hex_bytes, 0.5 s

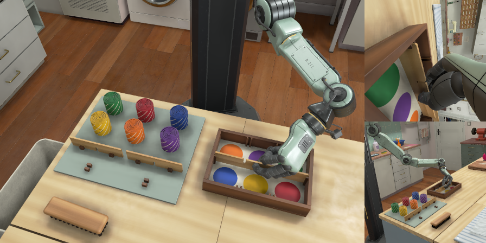R 196 757 477, -69 70 18, -29 -4 -95, 0, tips 19 47 148, 30 65 150, 7 66 149, -14 52 67. Camera 801, -2 76 65, 100 3 0

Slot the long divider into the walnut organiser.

83A7FE834800800800FC07CC6C58778248AD84481B8A88518107FD7FF
